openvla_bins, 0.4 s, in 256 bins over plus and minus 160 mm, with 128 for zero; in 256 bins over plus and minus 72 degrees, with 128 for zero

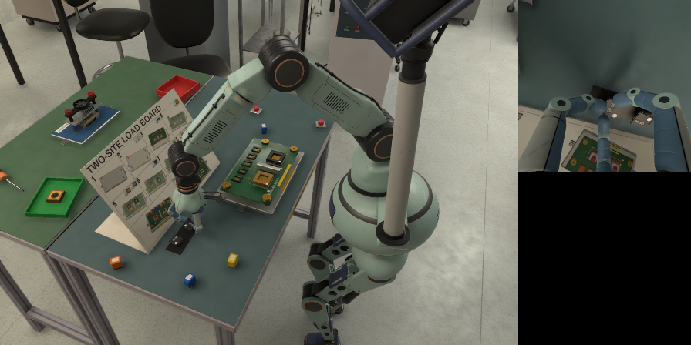R -196 149 1249, -1 73 69, -57 56 -60, 19, tips 0 -6 132, 20 10 133, -21 11 133. Base. Camera 987, 1 -73 -68

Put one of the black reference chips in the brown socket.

151 89 119 128 109 109 7 128 128 128 128 128 128 128 128 128 128 128 128
